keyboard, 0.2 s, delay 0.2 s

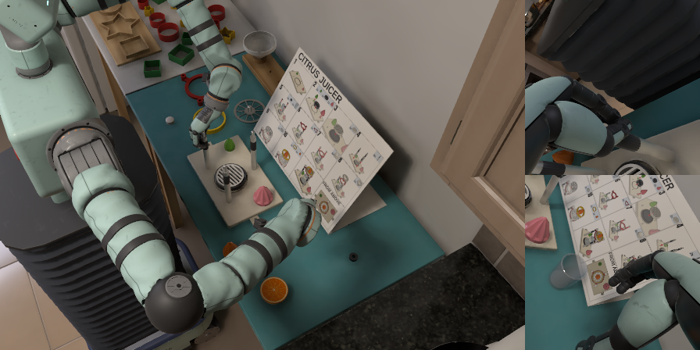R 82 1007 593, 0 100 0, 35 0 94, 65, tips 12 0 104, 17 78 106, 4 78 105. L -167 1066 894, 0 100 -1, 64 0 76, 0, tips 23 -41 100, 18 -47 104, 3 -47 104. Base. Camera 1999, -1 81 59, 100 1 0

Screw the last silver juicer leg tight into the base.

R> x1 L> e1 z2 thumb 0 2 1 index 0 -1 0 middle 0 -1 1
